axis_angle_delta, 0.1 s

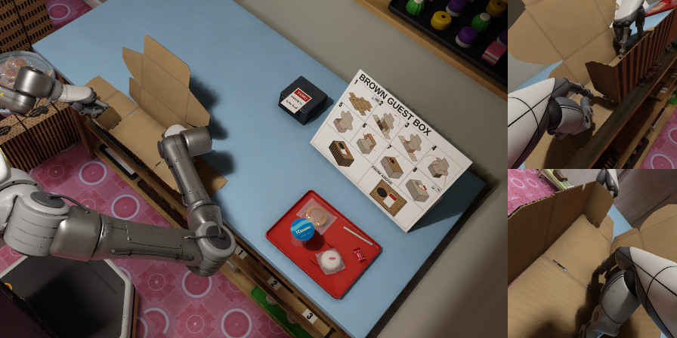R 573 -82 813, 18 0 -98, 4 100 1, 72, tips 9 -9 133, 16 111 134, 6 47 80, -11 43 71. L 464 204 814, 6 -21 -98, -90 42 -14, 0, tips 27 -85 102, 31 -118 131, 5 -44 70, -10 -41 64. Base. Camera 15 -765 2213, 42 29 -86, 67 -73 8

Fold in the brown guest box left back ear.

right position: 0.0 -0.1 -0.5; rotation: 0.80 0.54 -0.25 0.7; gripper: 7.0; thumb: 0.1 0.3 0.1; index: 0.1 0.4 -0.2; middle: 0.0 0.0 0.0; ring: 0.0 0.0 0.0
left position: 1.9 1.5 2.3; rotation: 0.69 0.72 -0.11 9.9; thumb: 0.0 -0.1 -0.1; index: 0.1 0.1 0.0; middle: 0.0 0.0 -0.1; ring: 0.0 0.0 0.0
base: 0.0 0.0 0.0
